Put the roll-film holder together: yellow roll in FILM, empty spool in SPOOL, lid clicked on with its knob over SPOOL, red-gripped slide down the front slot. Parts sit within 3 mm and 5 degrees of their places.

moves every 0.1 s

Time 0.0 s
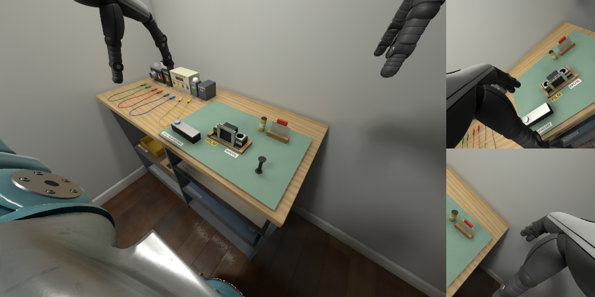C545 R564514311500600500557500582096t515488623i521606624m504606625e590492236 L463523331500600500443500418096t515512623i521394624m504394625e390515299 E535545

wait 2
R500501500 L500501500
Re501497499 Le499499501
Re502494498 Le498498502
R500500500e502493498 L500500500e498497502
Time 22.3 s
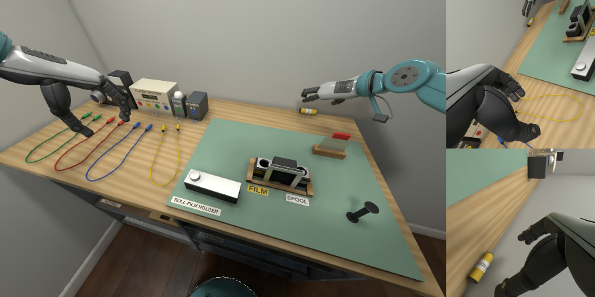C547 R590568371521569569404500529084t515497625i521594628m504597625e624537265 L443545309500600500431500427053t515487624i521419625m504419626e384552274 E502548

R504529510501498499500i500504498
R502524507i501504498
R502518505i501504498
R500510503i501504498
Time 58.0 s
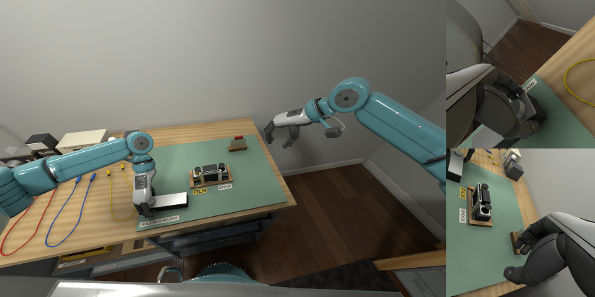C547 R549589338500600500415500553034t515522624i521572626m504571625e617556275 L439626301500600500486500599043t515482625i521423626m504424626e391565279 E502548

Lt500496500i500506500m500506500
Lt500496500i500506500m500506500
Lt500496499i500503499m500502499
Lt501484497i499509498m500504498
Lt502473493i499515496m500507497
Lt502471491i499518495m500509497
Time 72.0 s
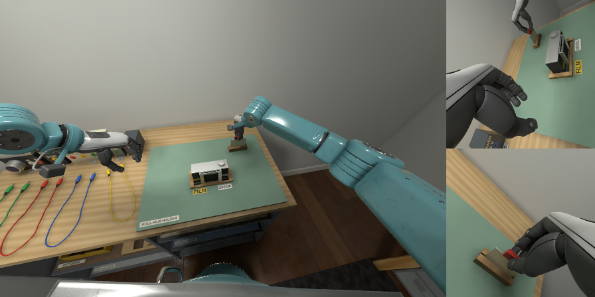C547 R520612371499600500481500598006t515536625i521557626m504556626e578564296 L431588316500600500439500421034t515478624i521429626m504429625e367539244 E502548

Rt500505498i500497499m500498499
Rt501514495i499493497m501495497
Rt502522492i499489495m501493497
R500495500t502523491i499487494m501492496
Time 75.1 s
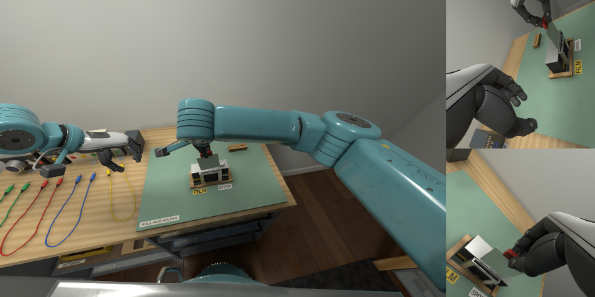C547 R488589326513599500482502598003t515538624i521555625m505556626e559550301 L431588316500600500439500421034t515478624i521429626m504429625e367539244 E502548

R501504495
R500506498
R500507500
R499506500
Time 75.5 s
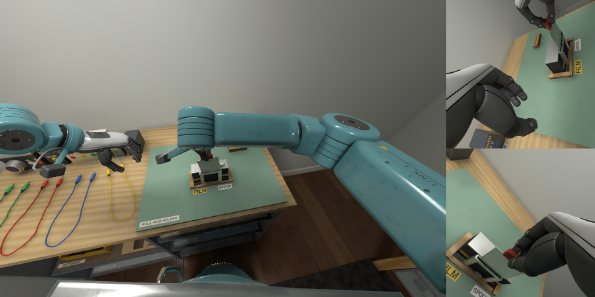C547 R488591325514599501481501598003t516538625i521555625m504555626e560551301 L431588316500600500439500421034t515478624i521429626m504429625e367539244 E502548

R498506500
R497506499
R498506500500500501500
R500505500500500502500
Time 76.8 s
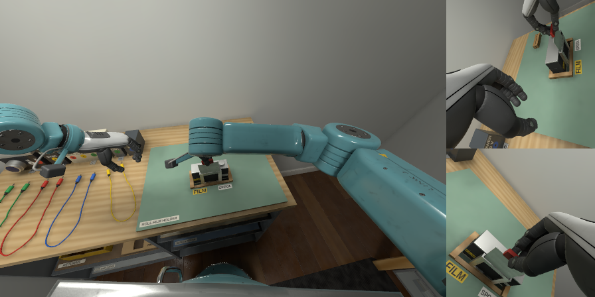C547 R489598326506600500480502598003t516538625i521555625m504555626e565557300 L431588316500600500439500421034t515478624i521429626m504429625e367539244 E502548

R504521501498499505500
R502525500499499503500
R501523500e505509496
R501517500
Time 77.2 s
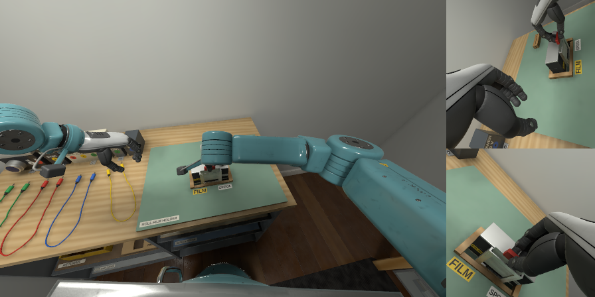C547 R490608326501600498479502598003t516538625i521555625m504555626e569562298 L431588316500600500439500421034t515478624i521429626m504429625e367539244 E502548

R500509500
R500504500
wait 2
R500501500t501511496i500493497m500496498
Rt499500500i500499500m500499500
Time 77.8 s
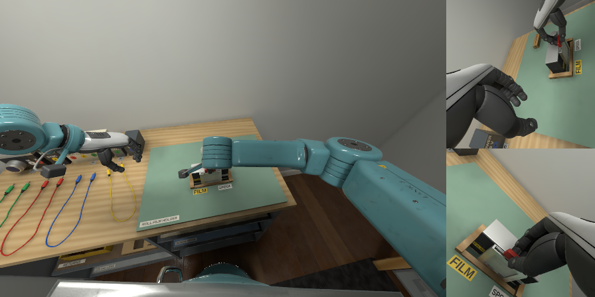C547 R490610326501600498479502598003t516537625i521556625m504555626e569563297 L431589317500600500439500421034t515478624i521429626m504429625e367539244 E502548

Rt500499500i500501500m500501500
R500500500t500499500i500502500m500502500
R501492500t500499500i500502500m500503500
R505482500500499500500t500498500i500503500m500503500
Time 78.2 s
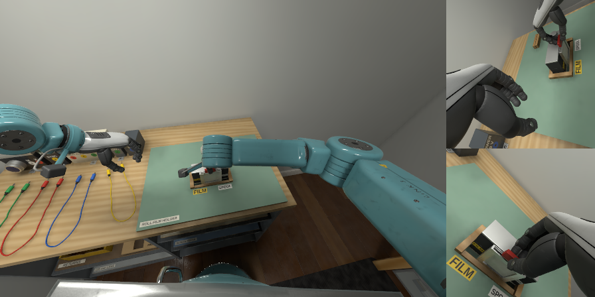C547 R490609326501600498479502598008t515535625i521558625m504557626e569563298 L431589316500600500439500421034t515478624i521429626m504429625e367539244 E502548

R517474501500497500500t500492500i500508500m500508500
R530471501500495500500t500488500i500513500m500513500
R541473501501493500500t500486499i500514500m500514499
R546477501501492500500e551484490
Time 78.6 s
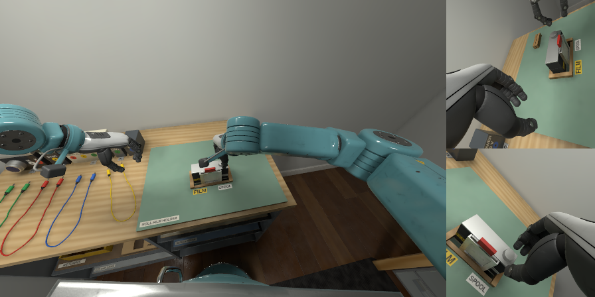C547 R504597326501600499471501596034t515523625i521571625m504571625e581558297 L431589317500600500439500421034t515478624i521429626m504429625e367539244 E502548

R548479501500492500500m500505500e552484485
R547480501500492500500t500498500e550485481
R542482501500493501500e545487479
R535486501500494500500
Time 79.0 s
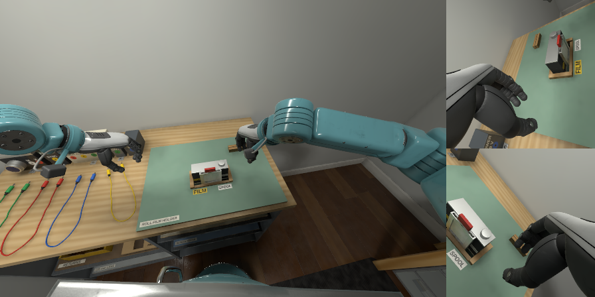C547 R522589326500600500460500592040t515519624i521574625m504574626e602551290 L431589316500600500439500421034t515478624i521429626m504429625e367539244 E502548

R525490501500496500500
R516493501500497500500
R508496500
R503499500
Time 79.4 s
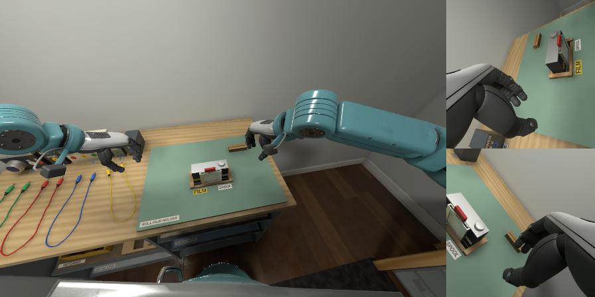C547 R528586326500600500457500590040t515519624i521574625m504574626e609549285 L431589317500600500439500421034t515478624i521429626m504429625e367539244 E502548

hold
hold
hold
hold
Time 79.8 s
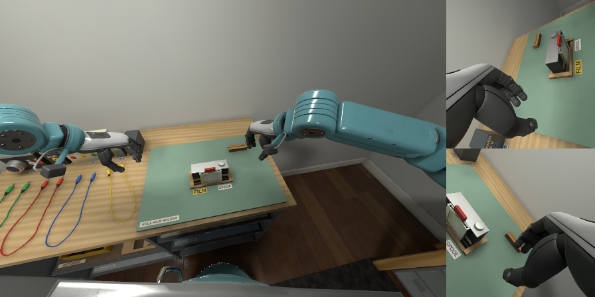C547 R529586327500600500457500590040t515519624i521574625m504574626e609549285 L431589317500600500439500421034t515478624i521429626m504429625e367539244 E502548

hold
hold
hold
hold
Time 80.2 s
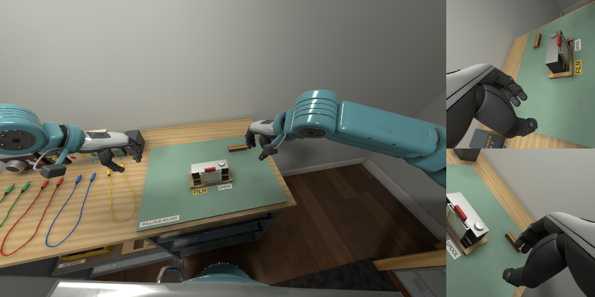C547 R529586327500600500457500590040t515519624i521574625m504574626e609549285 L431589317500600500439500421034t515478624i521429626m504429625e367539244 E502548

done
